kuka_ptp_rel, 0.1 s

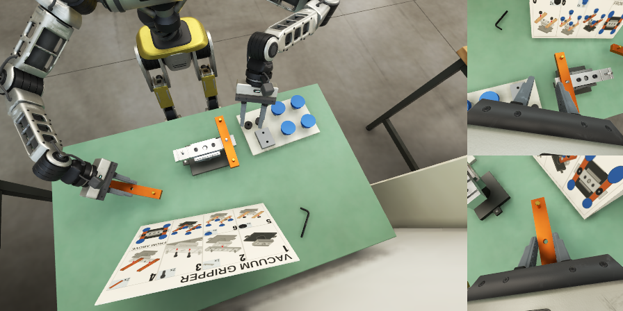R joints 52 52 -51 80 -89 66 -47, 549 -261 75, 29 51 -81, 88 -48 1, 29. L joints 78 54 -73 119 -116 73 43, 490 157 186, 52 -23 -82, -39 -92 1, 43. Torso joints 414. Base. Camera 758 -6 762, -30 13 -94, 30 95 4

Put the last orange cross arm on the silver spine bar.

R: PTP_REL {A1 0.38, A2 0.53, A3 -1.09, A4 5.85, A5 -5.92, A6 -1.35, A7 12.49}
R: GRIP(19.5)
